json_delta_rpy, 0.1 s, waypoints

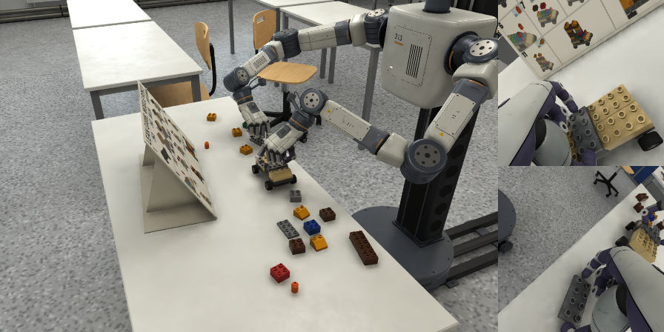R 548 -201 772, 1 0 -100, -25 97 0, 44, tips 15 6 120, 15 87 121, 6 43 74, -10 40 66, -21 39 59. L 603 45 815, 0 -4 -100, -100 1 0, 37, tips 16 -11 110, 16 -81 110, 6 -45 62, -10 -43 56, -22 -42 51. Base. Camera 1066 959 1455, -32 -78 -53, -92 39 -2

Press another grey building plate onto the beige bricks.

{"right": {"position": {"x": 2.4, "y": -0.2, "z": -0.7}, "rotation": {"roll": -0.1, "pitch": 0.4, "yaw": -0.5}, "grip": 0.45, "thumb": {"thumb_x": -0.9, "thumb_y": 0.7, "thumb_z": 0.1}, "index": {"index_x": 0.4, "index_y": 0.1, "index_z": 0.2}, "middle": {"middle_x": 0.0, "middle_y": 0.0, "middle_z": 0.1}, "ring": {"ring_x": -0.1, "ring_y": 0.1, "ring_z": 0.7}, "little": {"little_x": 0.2, "little_y": 0.0, "little_z": 0.0}}, "left": {"position": {"x": -0.2, "y": 2.1, "z": -20.0}, "rotation": {"roll": 1.0, "pitch": 0.8, "yaw": 0.0}, "grip": 0.23, "thumb": {"thumb_x": 0.0, "thumb_y": -20.3, "thumb_z": -1.9}, "index": {"index_x": 1.9, "index_y": 19.3, "index_z": -3.5}, "middle": {"middle_x": 0.0, "middle_y": 0.0, "middle_z": -0.1}, "ring": {"ring_x": -0.1, "ring_y": -0.2, "ring_z": -0.2}, "little": {"little_x": 0.5, "little_y": 0.5, "little_z": 0.4}}, "base": {"forward": -0.8, "left": 0.0, "turn_left": 0.0}}
